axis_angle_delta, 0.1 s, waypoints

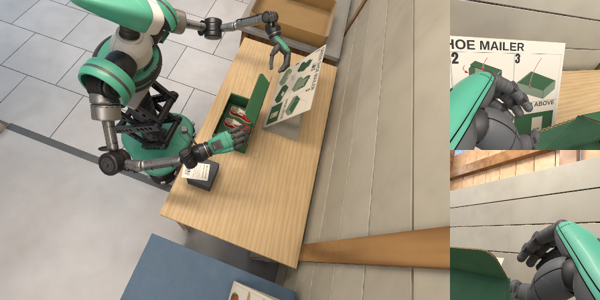R 592 -176 1075, 43 83 -35, 59 3 81, 26, tips 16 27 125, 21 67 126, 4 68 125, -12 68 122, -28 70 109. L 648 208 1053, -1 -76 -64, -100 1 1, 26, tips 15 -27 124, 21 -67 125, 4 -68 125, -13 -68 122, -28 -70 109. Base. Camera 635 -632 1840, -7 42 -91, 94 34 8

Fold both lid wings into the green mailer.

right position: 0.8 -0.8 -0.5; rotation: -0.11 0.99 -0.10 9.8; thumb: 0.0 0.1 0.0; index: 0.0 0.0 0.0; middle: 0.0 0.0 0.0; ring: 0.0 0.0 0.0; little: 0.0 0.0 0.0
left position: 0.0 0.0 0.0; rotation: 0.22 0.46 -0.86 0.5; gripper: 2.6; thumb: 0.1 0.1 0.0; index: 0.0 0.0 0.0; middle: 0.0 0.0 0.0; ring: 0.0 0.0 0.0; little: 0.0 0.0 0.0
base: 0.0 -0.1 -0.1
